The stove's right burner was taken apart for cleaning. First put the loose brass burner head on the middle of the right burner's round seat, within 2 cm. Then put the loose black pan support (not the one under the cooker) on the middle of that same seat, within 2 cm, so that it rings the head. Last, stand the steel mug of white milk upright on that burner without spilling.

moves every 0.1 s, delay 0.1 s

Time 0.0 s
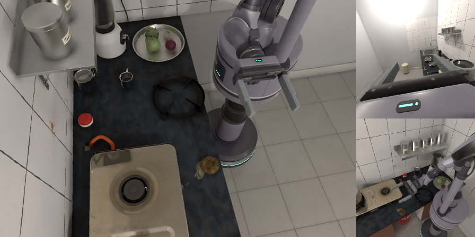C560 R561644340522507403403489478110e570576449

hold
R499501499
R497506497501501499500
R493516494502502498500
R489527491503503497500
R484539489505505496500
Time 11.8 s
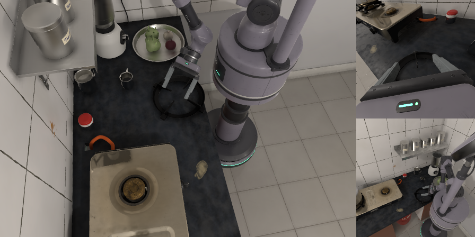C560 R498756433457559432415500553106e499641488

R498506495500501500460
R495512491500501500460
R492520488500500500460
R492525486
R493524488500500500460
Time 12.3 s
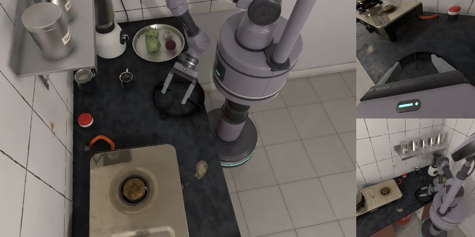C560 R496762429457559432415500553087e496647483

R495520492500501500461
R497515495
R498510497
R499506498
R499503500
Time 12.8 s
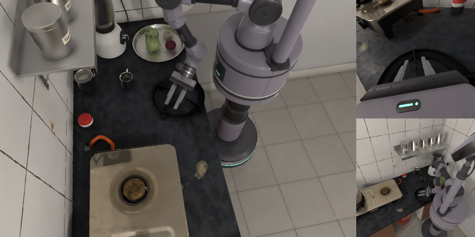C560 R493771425457559432416500554038e494657476

hold
hold
hold
R500500499500500500462
hold
hold
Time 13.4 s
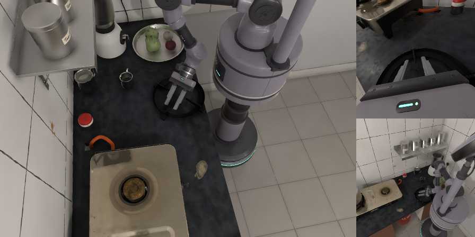C560 R493772425456559432416500554038e494658475

hold
hold
hold
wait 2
R498495500
R495487499
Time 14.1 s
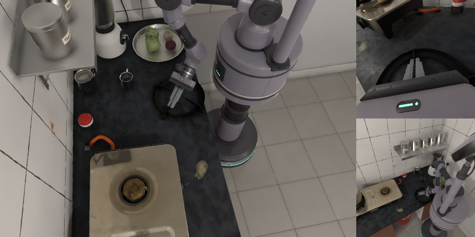C560 R493772425457559432416500554004e494658475

R490477497
R485465495
R482458492
R480456489
R479457482500499501500
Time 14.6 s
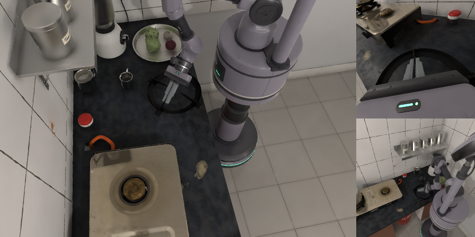C560 R487757423456559432416501554004e496640470

R478461475
R480467467
R481474460500499500500
R484482456
R486490453
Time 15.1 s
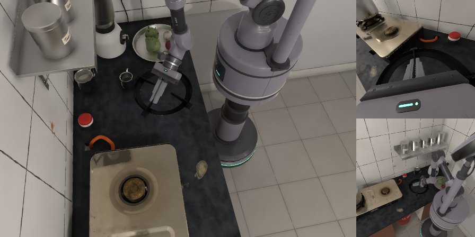C560 R475737407457559432416501554004e505617454

R488495451
R490498450
R490500450
R490500450
R491500450
